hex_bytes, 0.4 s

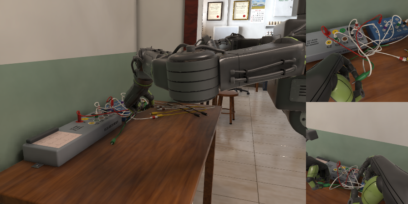R 43 130 988, -45 76 -47, -89 -39 23, 22, tips 17 21 107, 17 72 108, 6 43 74, -10 40 66, -21 39 60. L -25 240 872, 41 82 40, 90 -32 -29, 1, tips 19 -34 107, 19 -55 108, 6 -45 63, -10 -43 56, -22 -41 51. Base. Camera 333, 0 23 97, 100 -1 0

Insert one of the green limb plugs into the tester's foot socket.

84A7EE8AA800800800C678008008008008008008008008008008008008008008009C288D85D43D8AFAE4FE7800800800800800800800800800800800800800800800800800800
